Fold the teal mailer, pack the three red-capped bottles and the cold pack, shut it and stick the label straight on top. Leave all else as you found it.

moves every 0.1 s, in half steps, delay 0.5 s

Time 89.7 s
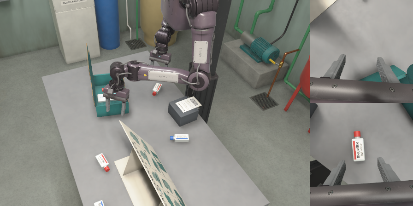C545 R512760566491596475406500534066e524679664 L462755478496597475401500516066e553697485

L442508399500436502500e381458481
L465504442500462502500e428468484
L490500483
L500496500498500501500
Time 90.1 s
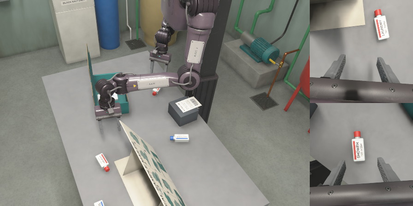C545 R511760566491596475406500534066e524679664 L454758452510597476408501462066e535696485

R504498501500500500500 L501496502
hold
hold
hold
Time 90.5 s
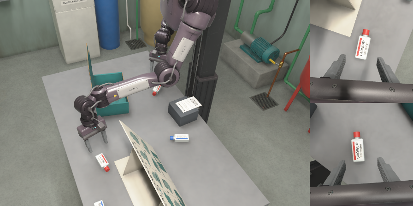C545 R511760566491596475406500534066e524679664 L446760438517597481424501436066e518690482

L502498500
R505498497 L502496499
hold
hold
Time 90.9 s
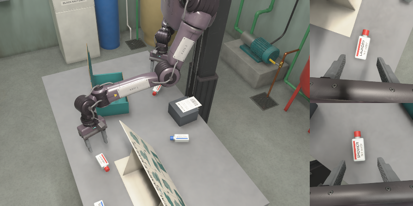C545 R511760566491597475406500534066e524679664 L446759438517596480424500436066e518690482

hold
R503536488 L508536494500510500500
R503572478 L512574486500520500500
R504578476 L514580485502518500500
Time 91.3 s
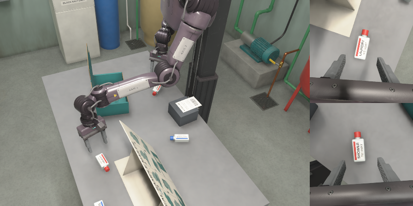C545 R512760565491597475406500534066e524679664 L446759438517596480423500436066e518690482

R501568480 L510566484500510502500
R499554485 L509552490
R498538491500502500500 L508536494500502500500
R500520498 L504516499
